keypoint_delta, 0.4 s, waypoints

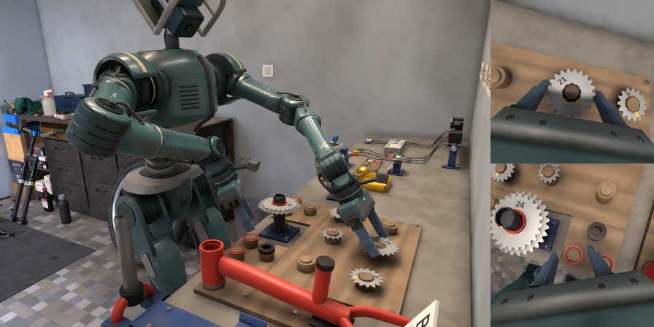R -1 396 820, 44 90 -1, -4 1 -100, 55. L 304 429 751, 48 83 -29, -52 0 -85, 87. Base. Camera 469, -1 28 96, 100 3 0

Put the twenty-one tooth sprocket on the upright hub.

R500500500 L434434570452499493495499442 B500500500
